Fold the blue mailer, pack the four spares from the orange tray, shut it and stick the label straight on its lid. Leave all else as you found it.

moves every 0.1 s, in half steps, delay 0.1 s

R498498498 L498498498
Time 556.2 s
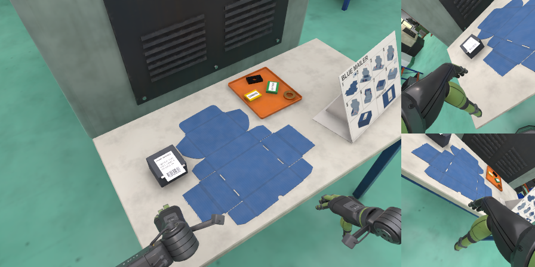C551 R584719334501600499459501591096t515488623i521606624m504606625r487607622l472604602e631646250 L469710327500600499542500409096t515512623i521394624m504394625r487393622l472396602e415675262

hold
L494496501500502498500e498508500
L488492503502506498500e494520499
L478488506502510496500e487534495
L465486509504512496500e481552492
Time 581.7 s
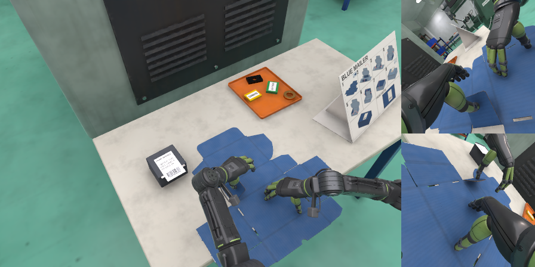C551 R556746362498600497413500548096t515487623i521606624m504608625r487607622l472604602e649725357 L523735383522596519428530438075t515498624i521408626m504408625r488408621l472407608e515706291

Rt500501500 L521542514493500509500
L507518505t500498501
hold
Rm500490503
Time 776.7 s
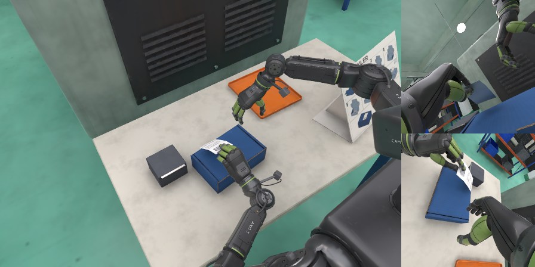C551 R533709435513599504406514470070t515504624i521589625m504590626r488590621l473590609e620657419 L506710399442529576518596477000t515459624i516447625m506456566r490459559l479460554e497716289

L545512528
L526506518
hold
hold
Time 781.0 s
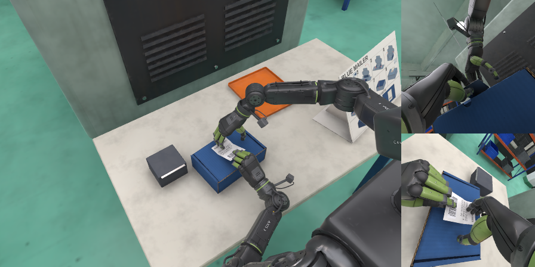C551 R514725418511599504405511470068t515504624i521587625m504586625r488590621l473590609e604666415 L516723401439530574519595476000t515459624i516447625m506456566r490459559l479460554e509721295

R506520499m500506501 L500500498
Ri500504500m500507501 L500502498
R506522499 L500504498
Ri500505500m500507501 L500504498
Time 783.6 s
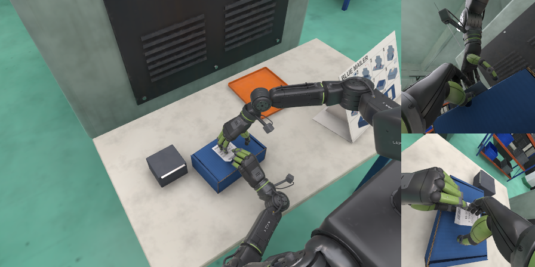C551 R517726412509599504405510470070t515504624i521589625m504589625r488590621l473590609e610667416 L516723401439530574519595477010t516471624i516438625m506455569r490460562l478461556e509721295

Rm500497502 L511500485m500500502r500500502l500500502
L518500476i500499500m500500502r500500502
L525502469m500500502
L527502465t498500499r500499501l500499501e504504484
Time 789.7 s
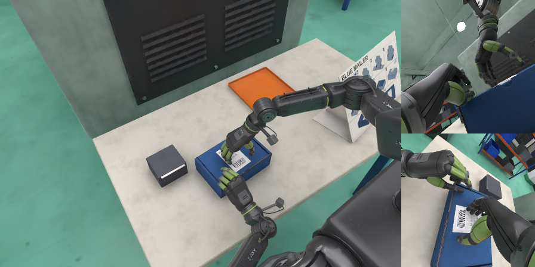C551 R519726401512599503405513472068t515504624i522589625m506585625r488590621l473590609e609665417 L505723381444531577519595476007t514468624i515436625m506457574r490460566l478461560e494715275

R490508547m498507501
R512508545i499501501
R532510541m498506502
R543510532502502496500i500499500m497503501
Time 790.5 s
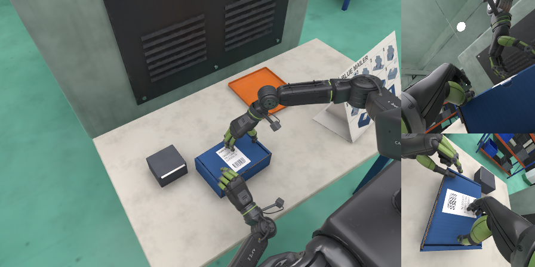C551 R525725414511599504404512473075t515504624i521590625m502598625r488590621l473590609e616665418 L505723381444531577519595476007t515468624i515436625m506457574r490460566l478461560e494715275

R536512454m501491501e526494503
R536510454m502494501
R536510454m502496501
R525508467 Lt498525501
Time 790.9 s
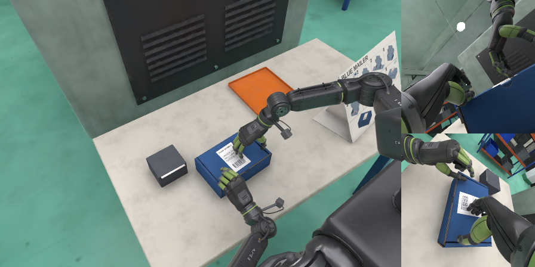C551 R532725405511599505404512473070t515504624i521589625m502588625r488590621l473590609e623664419 L505723381445531577519595476007t515468623i515436625m506457574r490460566l478461560e494715275

Rm502500501
Ri501500500
Rm502502500
R502506498m501503500 Lt499528500i500497500
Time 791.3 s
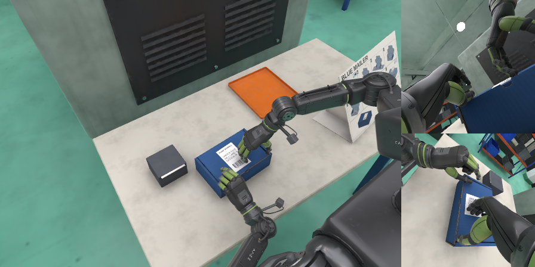C551 R535726401512599505404513473068t515504624i521589625m504586626r488590621l473590609e625665419 L505723381445531577519595476007t515468623i515436625m506457574r490460566l478461560e494715275

R502492496 L498510496t500542497i500485500
R504470496m501504501 L497494494498502502500t500544497
R508452499m500502500 L494484484
R518450504 L491484471496500500500t501531496
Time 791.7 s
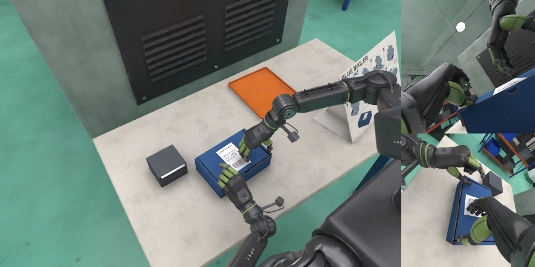C551 R536722401513599504405514473070t515504624i521590625m505589626r488590621l473590609e626663419 L504719380445531578519595475030t518484624i515422625m506456574r490460566l478461560e493715274

R544450514m499500499 L481478452494500499500t499521496
R571446523 L472470434492500497500t497513497
R587444530500502500500e588468492 L467462427489500495500t496504498e454448436
R590446534e587470486 L465456427489500493500t496490502
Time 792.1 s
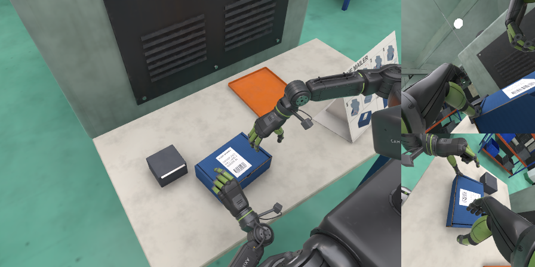C551 R547711405513599504405514473070t515504624i521590625m504589625r488590621l473590609e636658419 L499714370446537576522593470054t518508621i515421625m506456574r490460566l478461560e488710265

R590448536e584472480 L465458429489500493500t498482503
R588448536 L465460433489500493500t499482503
R563462524 L475470452493500495500t500487501
R527482509 L490486477
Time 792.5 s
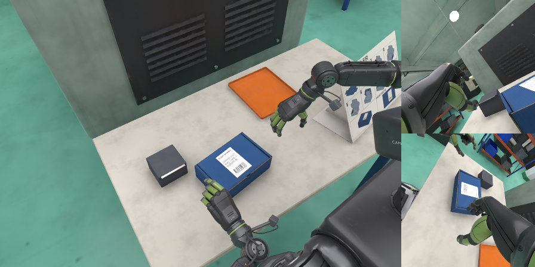C551 R564701412513599504404514474070t515504624i521590625m504589625r488590621l473590609e655652415 L492707357448546573526589463039t515492624i515421625m506456574r490460566l478461560e478695251

Lt500497500
L498500500
hold
hold
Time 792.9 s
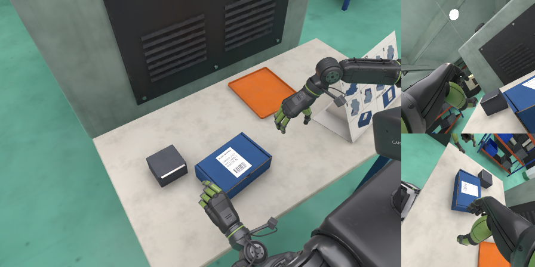C551 R567699413513599504404514474070t515504624i521590625m504589625r488590621l473590609e658652414 L491705354449547572527588462032t515486624i515421625m506456574r490460566l478461560e477692248

hold
L506498495
L506498495
hold
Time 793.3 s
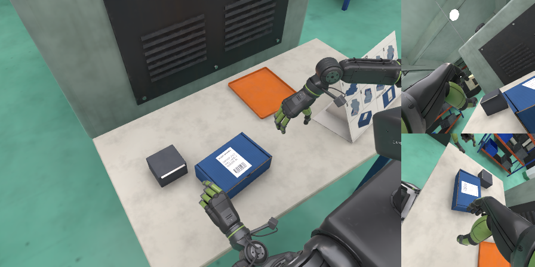C551 R567699413513599504404514474070t515504624i521590625m504589625r488590621l473590609e658652414 L491705354449547572527588462032t515485624i515421625m506456574r490460566l478461560e477692248

hold
hold
hold
hold
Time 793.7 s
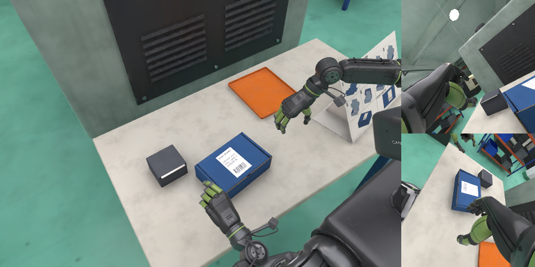C551 R567699413513599504404514474070t515504624i521590625m504589625r488590621l473590609e658652414 L491705354449547572527588462032t515485624i515421625m506456574r490460566l478461560e477692248

hold
hold
hold
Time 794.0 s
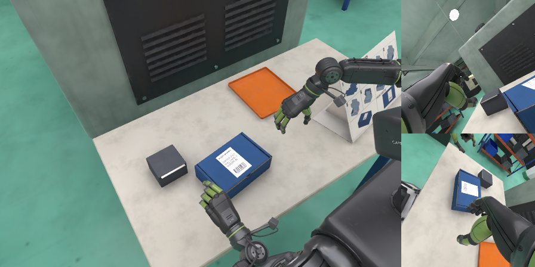C551 R567699413513599504404514474070t515504624i521590625m504589625r488590621l473590609e658652414 L491705354449547572527588462032t515485624i515421625m506456574r490460566l478461560e477692248

hold
hold
hold
hold
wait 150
done
